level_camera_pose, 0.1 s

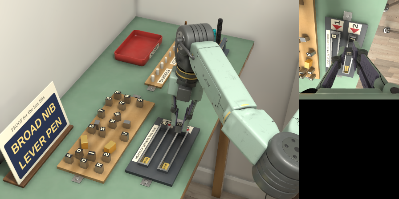R 85 809 942, -9 100 2, 97 9 -22, 16. Base. Camera 1685, 1 62 79, 100 -1 0
R521702485491600502597509478016 B500500500

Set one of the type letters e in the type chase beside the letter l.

R523704484492600503592509463013
